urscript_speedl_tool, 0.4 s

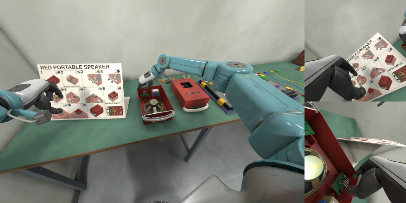R -49 392 541, -10 94 34, -98 -2 -21, 12, tips 15 29 124, 16 68 125, 7 45 63. L -316 242 253, -11 91 40, 26 42 -87, 23, tips 15 -20 124, 15 -73 125, 6 -43 74. Base. Head -29 43. Camera 483, 0 68 73, 100 0 0

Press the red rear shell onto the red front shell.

speedl(in_tool([-0.030, 0.001, -0.078, 0.00, 0.00, 0.00]), a=5) # right
rq_move(208) # right
set_thumb([0.000, -0.008, 0.000]) # right
set_index([0.000, 0.000, 0.000]) # right
set_middle([0.000, -0.003, 0.025]) # right
speedl(in_tool([0.000, 0.000, 0.000, 0.00, 0.00, 0.00]), a=5) # left
rq_move(194) # left
set_thumb([0.000, 0.000, 0.000]) # left
set_index([0.000, 0.000, 0.000]) # left
set_middle([0.000, 0.000, 0.000]) # left
set_base([0.000, 0.000, 0.000])
set_head([0.00, 0.00])
